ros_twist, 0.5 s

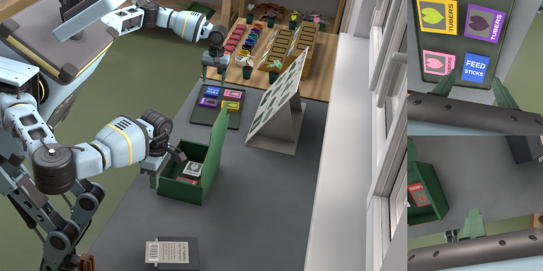R 483 -216 132, 1 0 -100, -2 -100 0, 0. L 460 608 71, 0 0 -100, -100 -3 0, 71. Base. Camera 862 -1343 1108, -18 81 -55, 96 26 8

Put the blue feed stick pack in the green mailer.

right_twist: {linear: {x: 0.000, y: 0.000, z: 0.000}, angular: {x: 0.00, y: 0.00, z: 0.00}}
right_gripper: {position: 0.000}
left_twist: {linear: {x: 0.004, y: 0.002, z: -0.085}, angular: {x: 0.02, y: 0.00, z: 0.02}}
left_gripper: {position: 0.071}
cmd_vel: {linear: {x: 0.000, y: 0.000}, angular: {z: 0.000}}
